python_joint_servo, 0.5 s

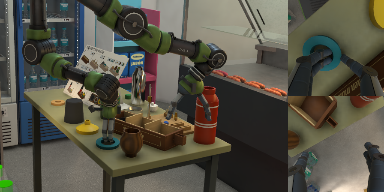R joints -15 51 25 10 -115 16, 629 -58 161, 0 0 -100, 100 0 0, 126, tips 0 -75 146, 12 74 147, -12 74 147. L joints -38 -7 89 -37 -98 -67, 354 89 23, 0 0 -100, 26 97 0, 18, tips 0 18 144, 12 -17 146, -12 -17 146. Torso joints 768. Base. Camera 250 -1534 666, 14 95 -28, 99 -13 5
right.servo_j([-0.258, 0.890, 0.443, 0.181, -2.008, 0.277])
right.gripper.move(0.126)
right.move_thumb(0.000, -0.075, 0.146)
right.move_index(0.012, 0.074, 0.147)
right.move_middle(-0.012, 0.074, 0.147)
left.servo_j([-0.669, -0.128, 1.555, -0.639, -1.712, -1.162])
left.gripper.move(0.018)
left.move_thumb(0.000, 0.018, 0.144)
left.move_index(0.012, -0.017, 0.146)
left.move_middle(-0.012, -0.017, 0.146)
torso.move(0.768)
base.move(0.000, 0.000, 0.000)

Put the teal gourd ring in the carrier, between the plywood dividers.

right.servo_j([-0.258, 0.891, 0.441, 0.181, -2.007, 0.277])
left.servo_j([-0.661, -0.128, 1.691, -0.685, -1.834, -1.250])
left.gripper.move(0.001)
left.move_thumb(0.000, -0.002, 0.136)
left.move_index(0.012, -0.001, 0.140)
left.move_middle(-0.012, -0.001, 0.139)
